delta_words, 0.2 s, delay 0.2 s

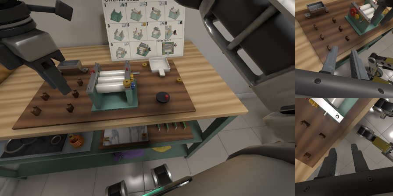R -209 189 196, 0 100 0, 87 0 -50, 31. L -414 126 117, 46 64 62, 81 0 -59, 26. Base. Head -19 50. Camera 1166, 0 77 64, 100 0 0

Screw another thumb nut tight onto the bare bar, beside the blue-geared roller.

R right 15 away 8 ccw 4 open 13 B500500500 E501500
